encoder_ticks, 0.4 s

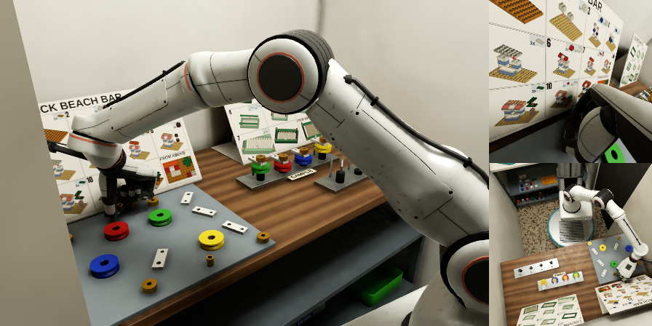R joints -39 46 71 -60 66 87, 716 381 830, 9 13 -99, 75 -66 -2, 0, tips 25 51 154, 26 81 156, 10 61 95, -14 57 85, -30 58 76. Torso joints 427. Base. Camera -155 471 1330, 81 -41 -41, -45 -89 -1
1605,2569,2852,1365,2797,3041,0,25,51,154,26,81,156,10,61,95,-14,57,85,-30,58,76,427,0,0,2048

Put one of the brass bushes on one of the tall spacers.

1612,2520,2859,1371,2833,2994,1,25,55,152,26,76,154,10,62,90,-14,59,80,-30,59,73,427,0,0,2048
